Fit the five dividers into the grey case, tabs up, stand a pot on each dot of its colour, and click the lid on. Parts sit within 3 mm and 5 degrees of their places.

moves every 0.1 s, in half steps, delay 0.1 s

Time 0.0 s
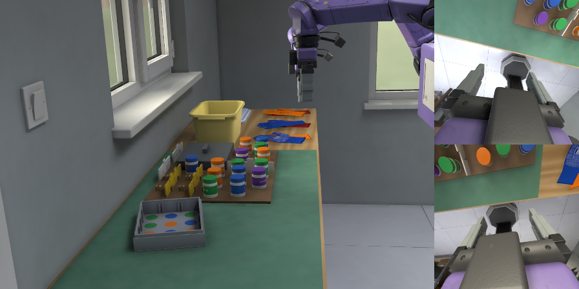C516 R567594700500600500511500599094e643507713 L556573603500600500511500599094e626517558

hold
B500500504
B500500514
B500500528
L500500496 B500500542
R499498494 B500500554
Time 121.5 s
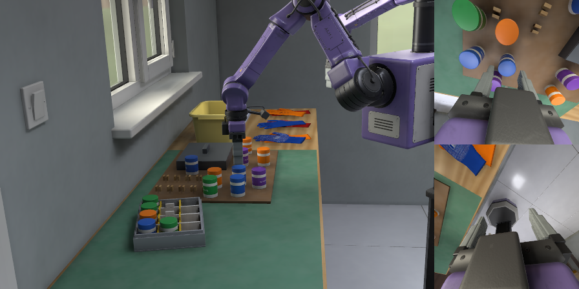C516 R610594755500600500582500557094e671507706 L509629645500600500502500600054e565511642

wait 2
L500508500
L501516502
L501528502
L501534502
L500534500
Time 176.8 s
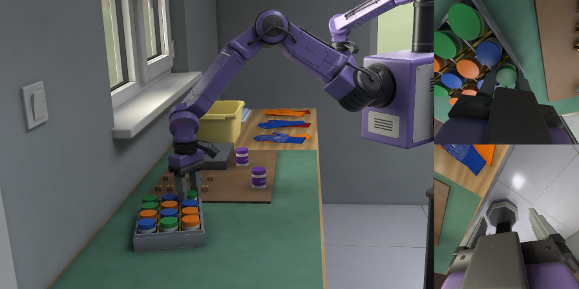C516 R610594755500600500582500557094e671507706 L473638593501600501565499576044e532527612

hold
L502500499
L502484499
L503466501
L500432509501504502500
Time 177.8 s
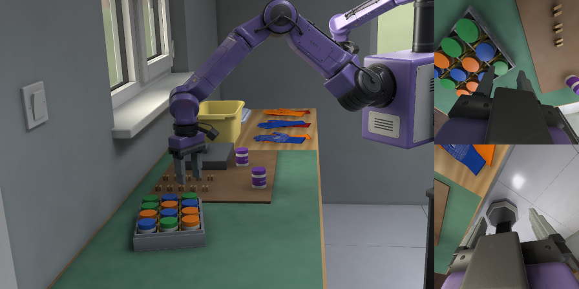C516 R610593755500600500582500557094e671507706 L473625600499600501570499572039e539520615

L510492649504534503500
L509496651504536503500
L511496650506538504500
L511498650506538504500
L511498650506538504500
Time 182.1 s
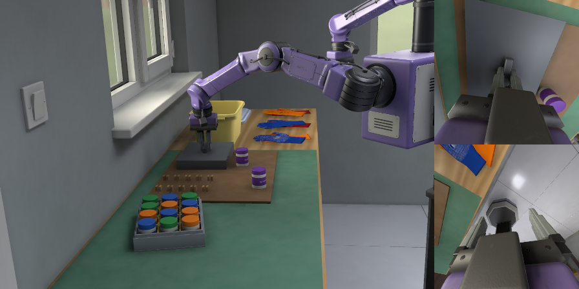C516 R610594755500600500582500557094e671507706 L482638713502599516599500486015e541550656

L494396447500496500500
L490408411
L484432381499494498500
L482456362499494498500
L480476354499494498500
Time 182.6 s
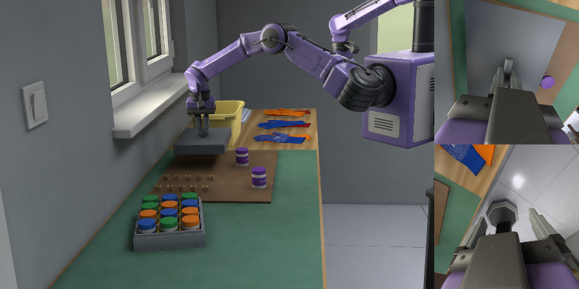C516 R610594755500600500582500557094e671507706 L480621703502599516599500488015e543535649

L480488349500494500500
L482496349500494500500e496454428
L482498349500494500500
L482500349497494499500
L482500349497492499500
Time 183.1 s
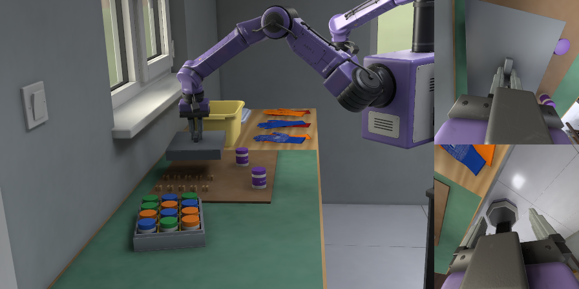C516 R610594755500600500582500557094e671507706 L476618674501599516600500492015e542523634

L482500349
L480500349500492500500
L480500349500492500500
L480500349
L482500349500494500500
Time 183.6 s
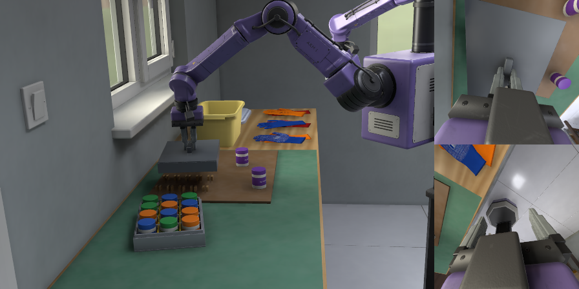C516 R610594755500600500582500557094e671507706 L471618645500599516600500497015e540519619

L480500349500494500500e492502433
L480500349500492500500
L480500349497492499500
L481500351497492499500e488514452
L483500350497494499500e485520465
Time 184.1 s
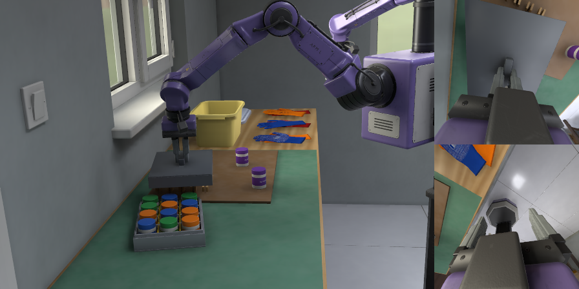C516 R610594755500600500582500557094e671507706 L467618616500599516600500501015e539520605

L481500351498494501500e481524469
L481502351500494500500e476532469
L480506354500494500500e474540464
L482514362e473546458
L486520389498496501500
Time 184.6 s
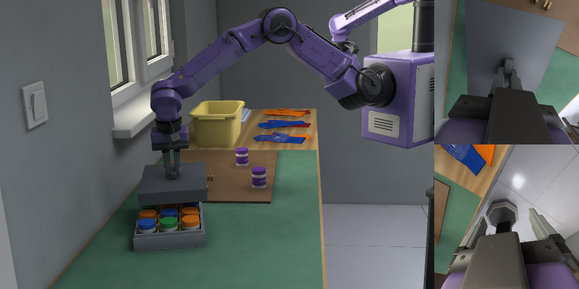C516 R610594755500600500582500557094e671507706 L463619588500599516600499505015e535525598

L491524422
L495518458
L498510481
L499502494
hold
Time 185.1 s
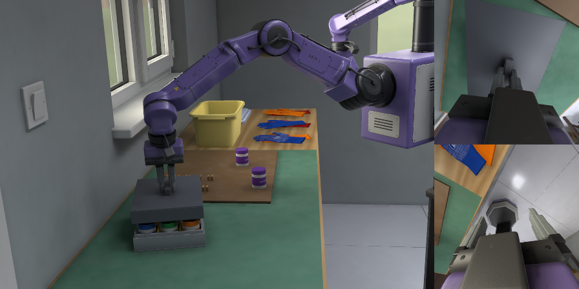C516 R610594755500600500582500557094e671506706 L461623572499599516600499507015e531531592

hold
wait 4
L503496501
hold
hold
L501498502
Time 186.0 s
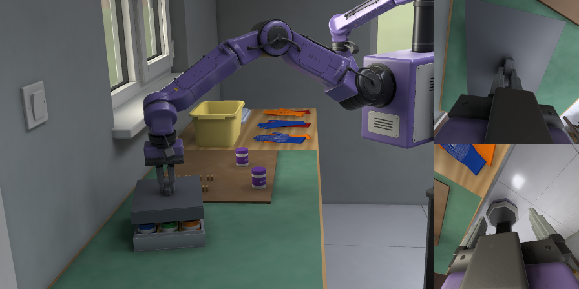C516 R610594755500600500582500557094e671506706 L461623572499599515600500507015e531531592

hold
hold
L502508504498500505500
L504518505496500506500
L505528506495500509500
L506530504495500507500
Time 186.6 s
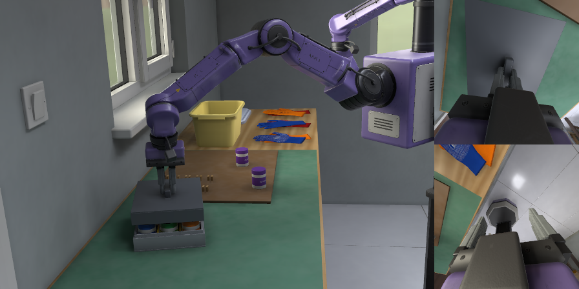C516 R610594755500600500582500557094e671506706 L461625573497599514600502507015e531531592

L504528503
L503522501
L499514498
L497506495
L495502494
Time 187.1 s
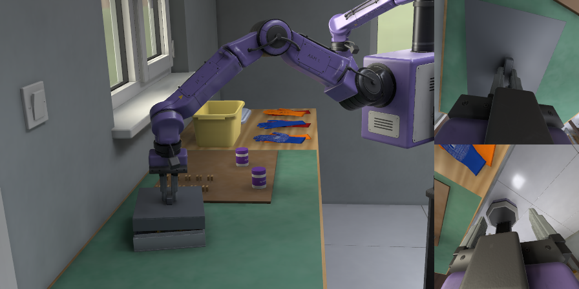C516 R610594755500600500582500557094e671506706 L462630573495599513600504507015e531531593

hold
L498506496503500496500
L496510497505498496500
L499514498506498495500
L500514500
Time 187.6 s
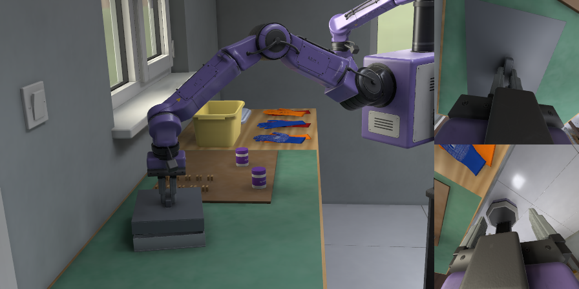C516 R610594755500600500582500557094e671506706 L461631572497599514600502507015e530533592

L501510502504498498500
hold
L501504502500500500500
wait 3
L500508500
L500514500
L500520500
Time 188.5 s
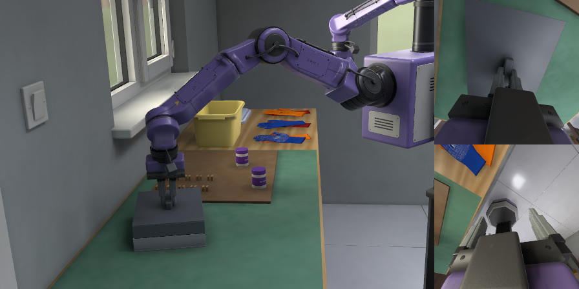C516 R610594755500600500582500557094e671506706 L461632572498599516600500508015e529535591

L500526500
L500530500
L500532500
hold
L500528500
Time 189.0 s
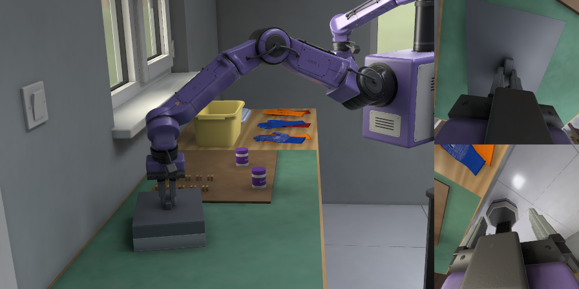C516 R611594755500600500582500557094e671506706 L461632572498599516600501508015e529536590

L500520500
L500512500
L500502500
L500494500
hold
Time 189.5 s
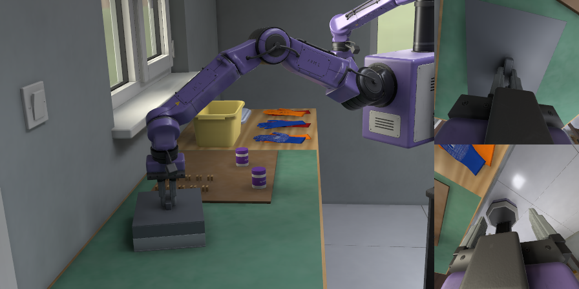C516 R611594755500600500582500557094e671507706 L461632572498599516600501508015e529536590

L501492502
hold
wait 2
L501496502
L501498502500500500515
hold
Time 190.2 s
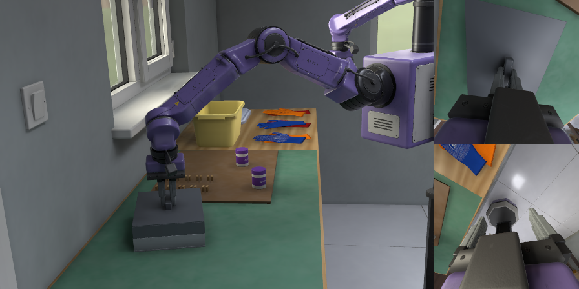C516 R610593755500600500582500557094e671506706 L461632572498599516600501508015e529535591

hold
L502504499
L501502497
L502488499
L503468501500500500540
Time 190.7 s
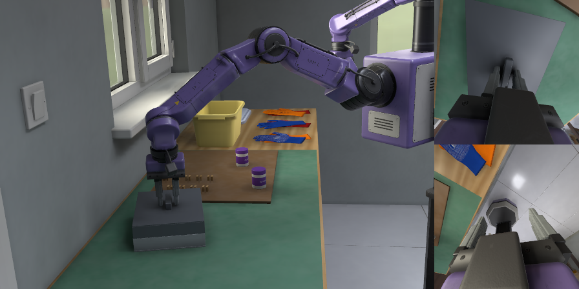C516 R610594755500600500582500557094e671506706 L461632572498599516600501508030e529535591

L511438504500500500540e515466522
L521412506500500500540e526448536
L544398512500500500528e538430555
L565396520e550418567
L588414526e557420581
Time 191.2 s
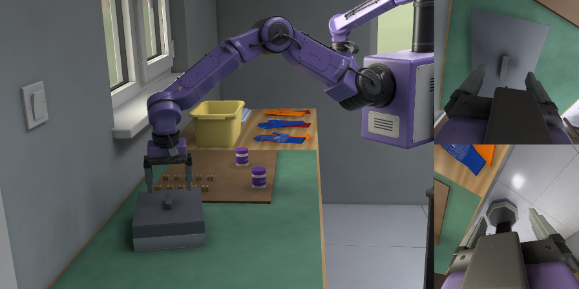C516 R610594755500600500582500557094e671507706 L463621573498599516600501508094e533528595

L601436529e562426577
L593464526e554444561
L572482521e539464548
L545494511e521482530
Le508494516
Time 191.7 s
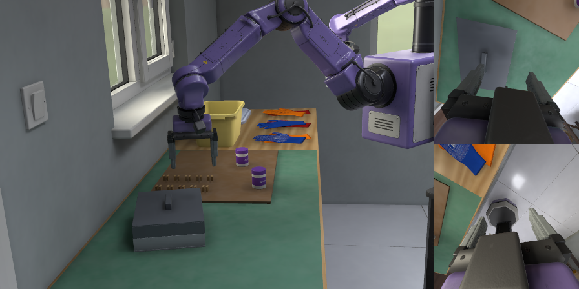C516 R610594755500600500582500557094e671507706 L480608578497599516600501508094e544514608

hold
hold
hold
hold
hold
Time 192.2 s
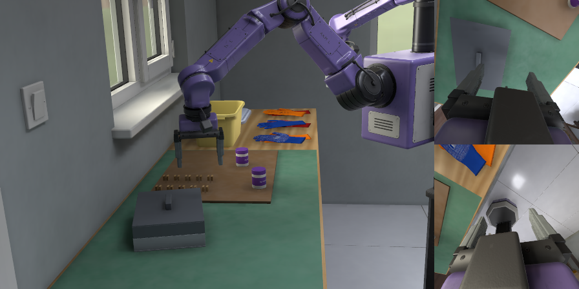C516 R610594755500600500582500557094e671507706 L483608578498599516600501508094e545514610

hold
hold
hold
hold
hold
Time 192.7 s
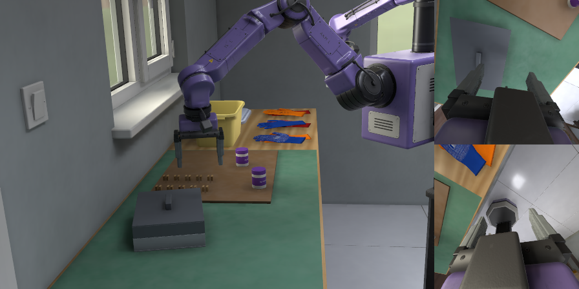C516 R610594755500600500582500557094e671507706 L483608578498599516600501508094e545514610

done
